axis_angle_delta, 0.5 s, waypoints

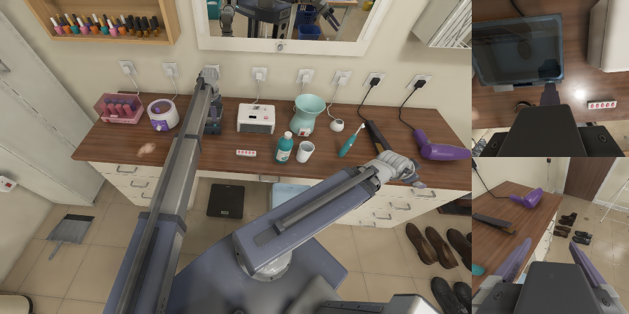R -113 -749 206, -36 -73 -59, -90 44 0, 80. L 655 -435 108, 0 0 -100, -71 -71 -1, 0. Camera 16 -49 798, 45 -37 -81, -64 -77 0

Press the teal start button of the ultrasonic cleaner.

right position: 0.0 0.0 -1.0; rotation: 1.00 -0.01 0.10 0.1
left position: 0.0 0.0 -1.0; gripper: 0.0
